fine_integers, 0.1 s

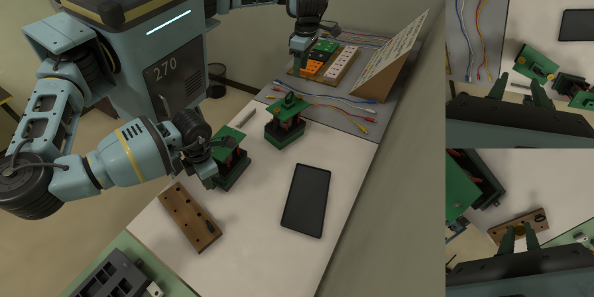R 351 -218 176, 1 0 -100, 92 -39 1, 21. L 389 271 282, 1 0 -100, 1 -100 0, 48. Base. Camera 652 -450 731, -45 48 -75, 80 60 -10
35058,-21840,17567,26197,17288,98,2140,38874,27099,28230,-31395,-90,-81,4771,0,0,0

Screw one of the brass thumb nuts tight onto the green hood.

33082,-18325,19892,24646,19488,41,44,38866,27102,28271,-31398,-94,-98,4771,3,0,0
